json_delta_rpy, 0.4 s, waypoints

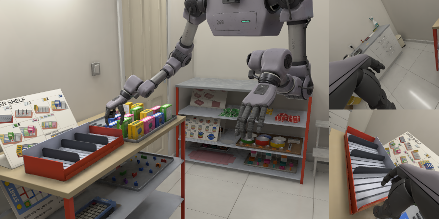R 339 -512 114, 7 -3 -100, 92 -38 7, 34, tips 15 13 124, 23 79 126, 5 44 74, -11 40 66, -27 38 59. L 380 280 268, 0 0 -100, -100 0 0, 96, tips 15 12 123, 26 -105 124, 5 -106 125, -16 -106 122, -40 -102 103. Base. Camera 1187 748 558, -67 -70 -25, -72 69 -1

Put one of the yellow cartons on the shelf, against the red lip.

{"right": {"position": {"x": -83.5, "y": 5.6, "z": 4.7}, "rotation": {"roll": -0.1, "pitch": -1.1, "yaw": -34.0}, "grip": 0.33, "thumb": {"thumb_x": 0.0, "thumb_y": 1.1, "thumb_z": 0.0}, "index": {"index_x": -0.2, "index_y": -1.6, "index_z": 0.0}, "middle": {"middle_x": 0.0, "middle_y": -1.0, "middle_z": 0.0}, "ring": {"ring_x": 0.0, "ring_y": 0.0, "ring_z": -0.1}, "little": {"little_x": -0.2, "little_y": -0.7, "little_z": -0.7}}, "left": {"position": {"x": 0.0, "y": -0.1, "z": 0.0}, "rotation": {"roll": 0.1, "pitch": 0.0, "yaw": 0.0}}}
